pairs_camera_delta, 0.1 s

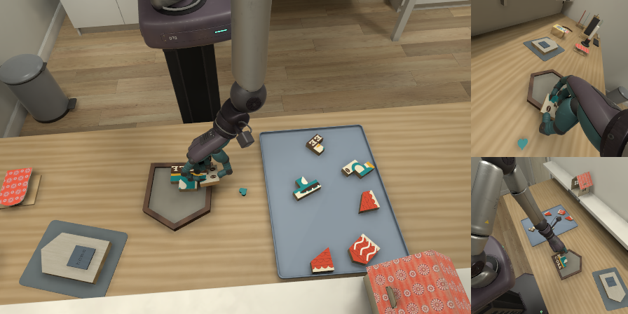R -64 55 783, 9 76 65, -98 17 -7, 26, tips 16 18 107, 16 75 108, 6 45 63, -10 42 56, -22 42 51. Base. Camera 750, -4 -55 -83

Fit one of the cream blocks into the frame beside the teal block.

position x=-32 y=+24 z=+13 rotation rx=+0.8 ry=+5.8 rz=+8.8 grip=-15 thumb thumb_x=+0 thumb_y=+6 thumb_z=-2 index index_x=+1 index_y=-8 index_z=-3 middle middle_x=+0 middle_y=+0 middle_z=+0 ring ring_x=+0 ring_y=+0 ring_z=+0 little little_x=+1 little_y=+0 little_z=+0 | base forward=+0 left=+0 turn_left=+0.0
